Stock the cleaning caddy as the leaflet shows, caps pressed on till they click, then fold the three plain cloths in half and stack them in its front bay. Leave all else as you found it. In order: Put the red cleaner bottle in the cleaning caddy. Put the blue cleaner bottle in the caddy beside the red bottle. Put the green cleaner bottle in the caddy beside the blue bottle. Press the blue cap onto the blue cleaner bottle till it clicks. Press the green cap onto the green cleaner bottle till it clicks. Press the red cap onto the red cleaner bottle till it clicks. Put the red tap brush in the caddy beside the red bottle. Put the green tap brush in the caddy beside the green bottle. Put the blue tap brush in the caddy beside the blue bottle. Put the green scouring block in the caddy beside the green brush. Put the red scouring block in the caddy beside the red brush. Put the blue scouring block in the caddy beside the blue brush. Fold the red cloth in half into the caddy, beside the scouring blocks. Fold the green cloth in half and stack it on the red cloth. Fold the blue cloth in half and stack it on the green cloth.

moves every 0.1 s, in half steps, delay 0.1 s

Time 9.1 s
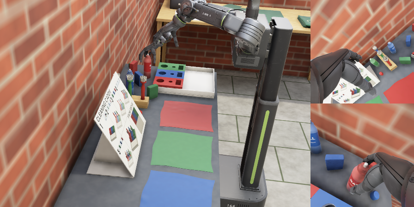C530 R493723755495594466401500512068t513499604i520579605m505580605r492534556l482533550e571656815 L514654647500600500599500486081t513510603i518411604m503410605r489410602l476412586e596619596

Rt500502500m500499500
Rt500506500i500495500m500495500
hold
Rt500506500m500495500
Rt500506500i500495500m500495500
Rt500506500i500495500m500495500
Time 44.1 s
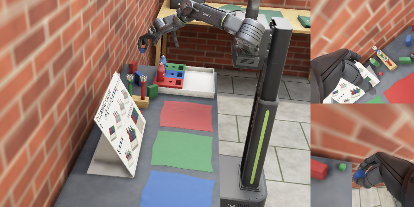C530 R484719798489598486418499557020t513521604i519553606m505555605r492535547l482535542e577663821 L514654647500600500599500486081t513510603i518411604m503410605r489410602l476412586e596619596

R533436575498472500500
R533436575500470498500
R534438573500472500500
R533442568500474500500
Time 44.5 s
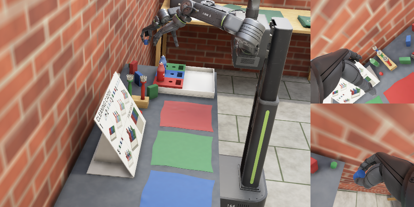C530 R489710810492598485410500544020t513521604i519553606m505554605r492536547l482535542e586659828 L515654647500600500599500486081t513510603i518411604m503410605r489410602l476412586e596619596

R528450559500478500500
R521460545500482500500
R516472532500488500500
hold
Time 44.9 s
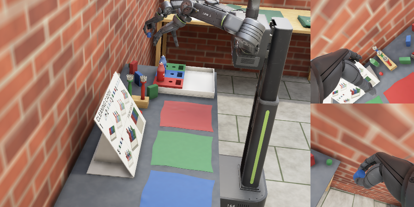C530 R493702819494599484405500532020t513521604i519553606m505554605r492536547l482535542e593657832 L515653648500600500599500486081t513510603i518411604m503410605r489410602l476412586e596619596

hold
hold
hold
hold
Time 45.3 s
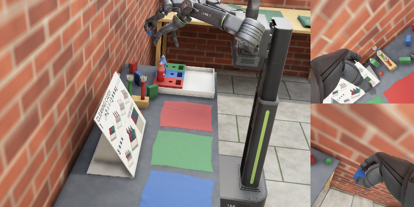C530 R494700822495599484404500530020t513521604i519553606m505554605r492536547l482535542e594657832 L514654648500600500599500486081t513510603i518411604m503410605r489410602l476412586e596619596

hold
Li501500500r500507501l500501501
Lm501500500r500532497l501517506
Li502500500r501553476l505544499
Lm502500500r502548460l506553476
Lr502525458l504537460
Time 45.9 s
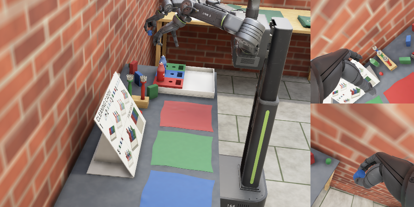C530 R494700822495599484404500530020t513521604i519553606m505554605r492536547l482535542e594657832 L514654648500600500599500486081t513510603i519411604m504410605r491453591l479442591e596619596

Lr500506475l501514465
Rt502530488 Lr500500490l500501484
Lr500500496l501500496
L503498497l501500498
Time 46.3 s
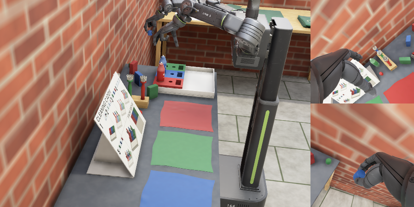C530 R494700822495599484404500530020t513521604i519553606m505555605r492536547l482535542e594657832 L514654648500600500599500486081t513511603i520411604m505410605r491467557l482468552e596619596

L501498488502496500500
L500498473506492501500
L496500452510484502500e518520483
Re497492497 L494504431516478503500e526532475
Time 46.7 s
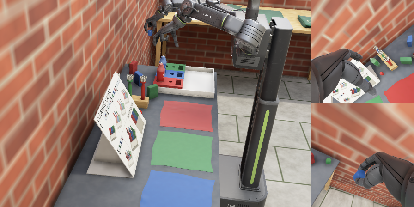C530 R494700822495599484404500530020t512521604i519553606m505555605r492536547l482535542e594657832 L514653645500600502599501488081t513511603i520411604m505410605r492467556l482468550e596620595

L492510410520470504500e531544470
L491518398523466505500e532562464
L488534393528464502500e529578461
L484550401533464501500e518592463
